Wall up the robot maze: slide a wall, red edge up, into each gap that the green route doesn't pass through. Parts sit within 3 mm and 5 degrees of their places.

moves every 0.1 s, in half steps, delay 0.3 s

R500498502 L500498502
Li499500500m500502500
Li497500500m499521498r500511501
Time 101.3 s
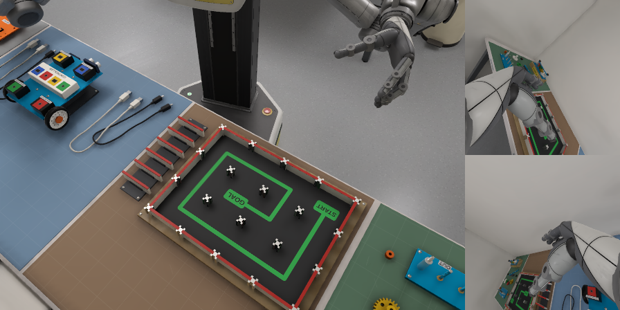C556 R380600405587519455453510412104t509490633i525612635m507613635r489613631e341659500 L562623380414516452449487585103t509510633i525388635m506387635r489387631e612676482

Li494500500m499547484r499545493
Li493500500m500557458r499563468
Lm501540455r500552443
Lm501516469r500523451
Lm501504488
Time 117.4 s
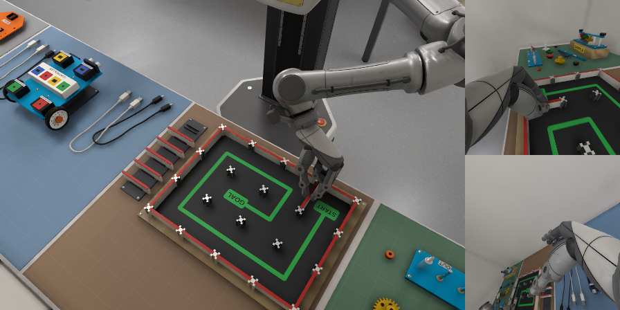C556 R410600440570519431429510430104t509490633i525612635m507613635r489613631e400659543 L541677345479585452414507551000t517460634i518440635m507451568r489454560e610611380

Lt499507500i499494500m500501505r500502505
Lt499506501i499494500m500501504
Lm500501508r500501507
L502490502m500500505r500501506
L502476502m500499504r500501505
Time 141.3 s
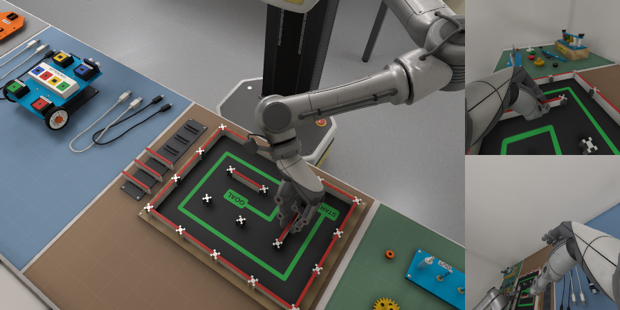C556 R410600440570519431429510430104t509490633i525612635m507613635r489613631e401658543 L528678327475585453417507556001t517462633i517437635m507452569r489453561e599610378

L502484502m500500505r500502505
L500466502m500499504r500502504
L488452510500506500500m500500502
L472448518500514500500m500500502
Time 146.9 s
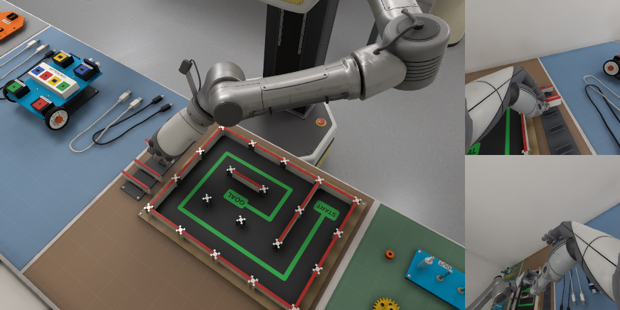C556 R409600440570519431429510430104t509490633i525612635m507613635r489613631e401658543 L462664366462588528560501580000t517456634i518441635m507452572r489456563e582606376

L578498434496498500500t504468484m500499497
L580498434496498500500t504468484r500499499e554506508
L578500436496498500500t504468484r500498499
L578498436496496500500t504468484
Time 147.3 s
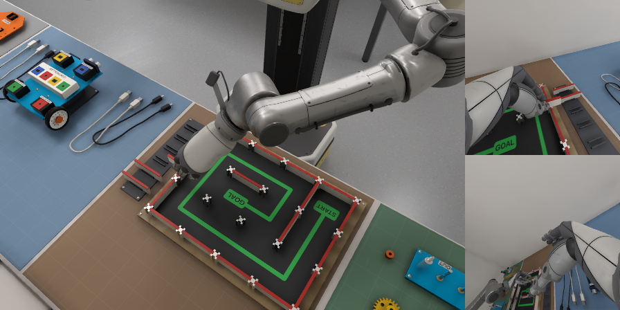C556 R410600440570519431429510430104t509490633i525612635m507613635r489613631e401658543 L476664353461589525559503581000t517456634i518441635m507452569r489455561e596606377

L578500436496496498500t504468484
L576498434496498498500t504468484
L574500436496498500500t504468484
L566504446t504468484
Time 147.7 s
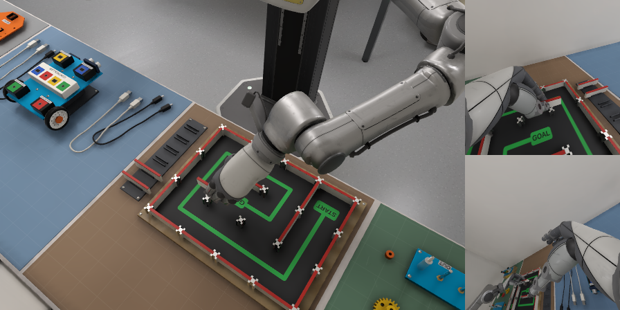C556 R410600440570519431429510430104t509490633i525612635m507613635r489613631e401658543 L493664338462590521557505582000t517456634i518441635m507451568r489453560e608608380

L556506454498498500500t504468484
L540510468t504468484
L524512482t504468484
L510508494498500500500t504468484
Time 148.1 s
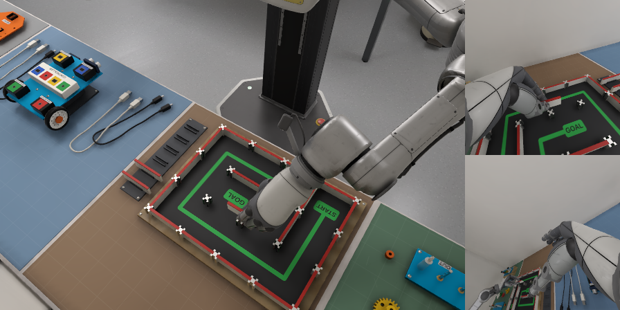C556 R410600440570519431429510430104t509490633i525612635m507613635r489613631e401658543 L508665325462590519556506583000t517456634i518441635m507451568r489453560e615612382

L502502500t504468484
L500498502t504468484
Lt504468484
L502498502t504468484i506532482
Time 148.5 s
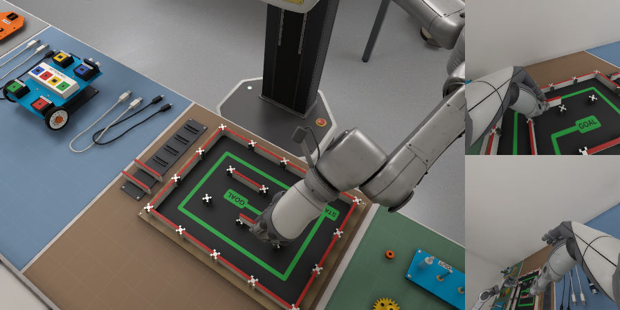C556 R410600440570519431429510430104t509490633i525612635m507613635r489613631e401658543 L511667322462590519556507583000t517456634i518441635m507451568r489453560e616614382

L504502504498500500500t504468484
L506504506t504468484
L506506506496500502500t504468484
L506506506496502502500t504468484
L506506506496502502500t504468484
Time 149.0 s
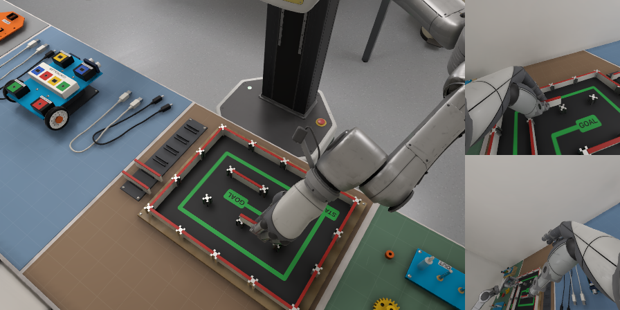C556 R410600440570519431429510430104t509490633i525612635m507613635r489613631e401658543 L512668323462591518556507583000t517457634i518441635m507451568r489453560e617614383

L506508506t504468484
L504508504498500500500t504468484
L500506502498498500500t504468484
L498506500500496500500t504468484
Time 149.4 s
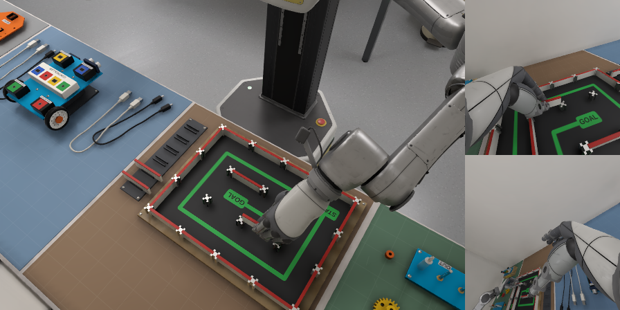C556 R410600440570519431429510430104t509490633i525612635m507613635r489613631e401658543 L513670324460590516556510582000t517457634i518441635m507451568r489453560e619615384

L498506500500496500500t504468484
L498504502t504468484
L498502504500502500500t504468484
L496502504500506502500t504468484e490526496
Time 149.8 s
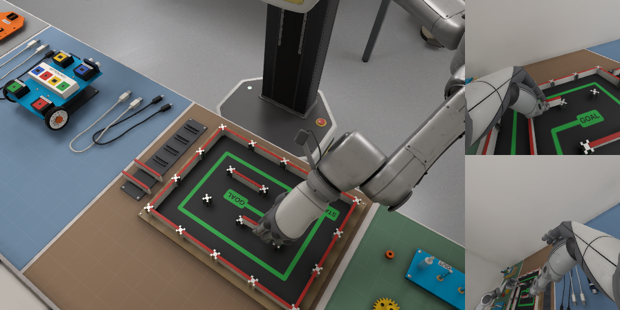C556 R410600440570519431429510430104t509490633i525612635m507613635r489613631e401658543 L512671323460591514555511583000t517457634i518441635m507451568r489453560e619615383

L498504500502508502500t504468484e492552500
L502504500502502502500t504468484
L504504504500496502500t504468484
L504502502502496504500t504468484
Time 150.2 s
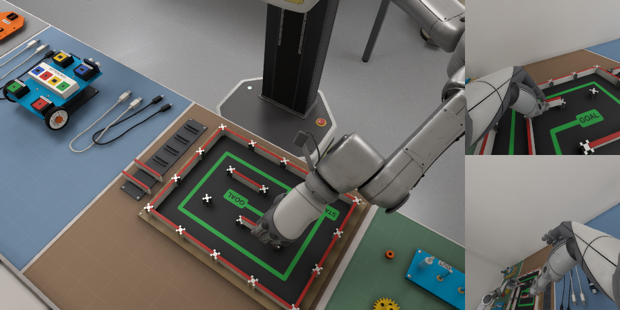C556 R410600440570519431429510430104t509490633i525612635m507613635r489613631e401658543 L512672323460590516558511581000t517457634i518441635m507451568r489453560e618620384

L504508500504500504500t504468484
L502510500502502504500t504468484e496530502
L502510500502500504500t503468484e496530502
L502510502t503468484e496526502
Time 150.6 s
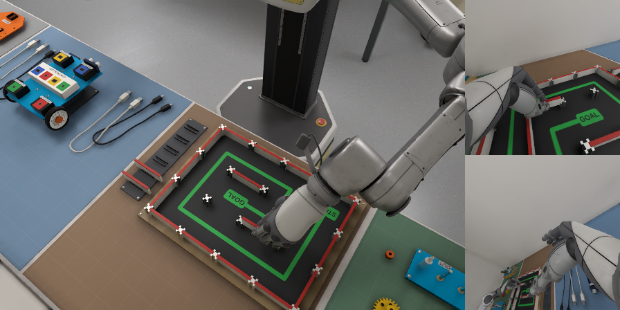C556 R410600440570519431429510430104t509490633i525612635m507613635r489613631e401658543 L512674323458589518556510582000t517457634i518441635m507451568r489453560e619623384

L500510502500500502500t503468484e494528502
L500508502t503468484e492532502
L502508502t503468484e494532504
L502506502t503468484
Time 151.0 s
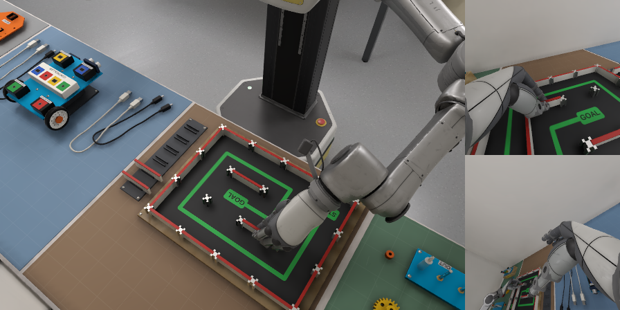C556 R410600440570519431429510430104t509490633i525612635m507613635r489613631e401658543 L512677323456588518556511582000t517457634i518441635m507451568r489453560e619628385

Lt503468484
L502502502502500500500t503469484
Lt503469484
L500502500500500500500t503469484
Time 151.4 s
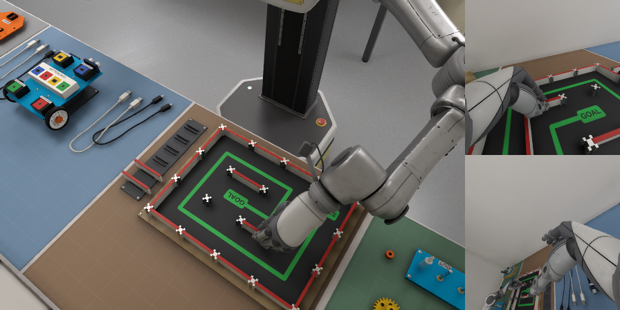C556 R410600440570519431429510430104t509490633i525612635m507613635r489613631e401658543 L513677323456588518556511582000t517457634i518441635m507451568r489453560e619632386

Lt502476489i504525488
Lt500491497i501509497
Lt500501500i499500500
Li500499500
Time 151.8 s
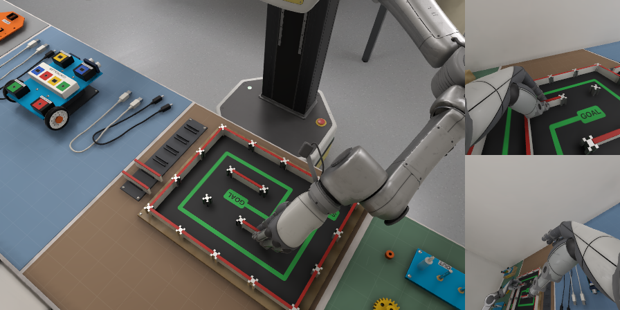C556 R410600440570519431429510430104t509490633i525612635m507613635r489613631e401658543 L512677323455588519556511582000t517457634i518441635m507451568r489453560e619632386

L502502502i500499500
Lt500500499
Lt500502500i500498500
Lt499507500i499494499m500501503r500502503
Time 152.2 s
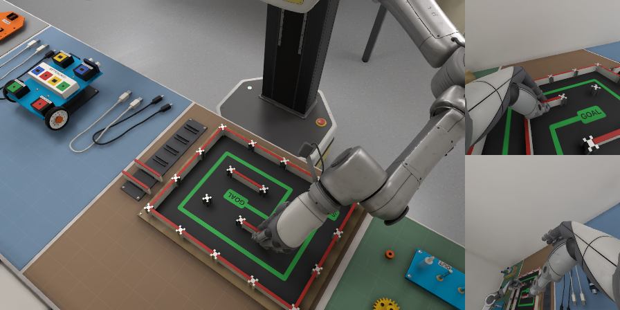C556 R410600440570519431429510430104t509490633i525612635m507613635r489613631e401658543 L513678323456588519556511582000t517459634i518439636m507451568r489453560e619632386

Lt499507500i499493499m500501505r500503507
Lt499505500i499496500m500501508r500503507
L500494502t500502501r500501506
L500480502m499499504r500500504
